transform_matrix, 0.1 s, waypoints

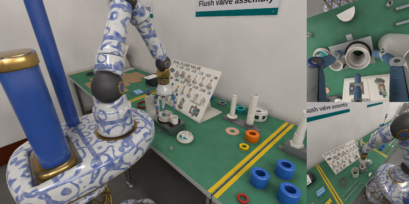R 388 109 103, -4 -2 -100, 70 71 -4, 81, tips 0 -48 147, 41 24 147, -43 24 147. Base. Camera -153 -575 593, 51 74 -45, 80 -60 -8
matrix: -0.710 0.703 -0.039 0.388 0.704 0.710 -0.021 0.109 0.013 -0.042 -0.999 0.103; gripper: 0.081; thumb: 0.000 -0.048 0.147; index: 0.041 0.024 0.147; middle: -0.043 0.024 0.147
base: 0.000 0.000 0.000

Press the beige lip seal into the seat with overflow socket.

matrix: -0.709 0.704 -0.039 0.398 0.705 0.709 -0.021 0.089 0.013 -0.042 -0.999 0.113; gripper: 0.064; thumb: 0.000 -0.038 0.139; index: 0.033 0.019 0.139; middle: -0.034 0.019 0.140
base: 0.001 0.000 0.000
